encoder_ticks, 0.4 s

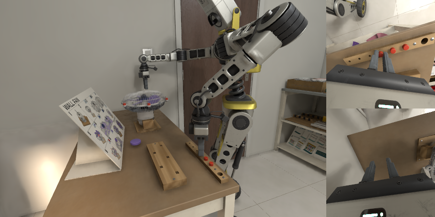R joints 87 5 -86 38 85 -90 -1, 599 -86 197, -1 0 -100, -56 83 0, 32. L joints 75 114 -124 122 65 -47 20, 145 464 31, 0 1 -100, -8 100 1, 14. Torso joints 471. Base. Camera 101 1026 371, 30 -91 -28, -95 -30 -6
3035,2101,1068,2477,3019,1024,2033,32,2899,3349,637,3439,2789,1509,2279,14,471,0,0,2048

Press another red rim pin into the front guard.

3035,2100,1068,2476,3019,1024,2032,32,2930,3346,784,3519,2865,1339,2313,0,471,0,0,2048
